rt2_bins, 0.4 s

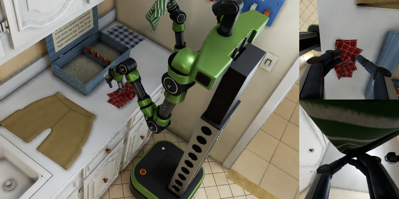R 411 -97 678, -11 67 74, -91 24 -35, 0, tips 0 -2 141, 12 7 146, -12 3 144. L 459 179 134, -2 0 -100, 100 7 -2, 35, tips 0 26 146, 12 -26 147, -12 -26 147. Base. Camera -259 1169 1539, 28 -58 -77, -79 -59 15

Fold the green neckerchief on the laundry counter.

0 112 98 144 166 122 158 255 128 128 128 128 128 128 128 128 128 128 128 128 128 128 128 185 128 128 128 128 128 128 128 128 128 128 128 128
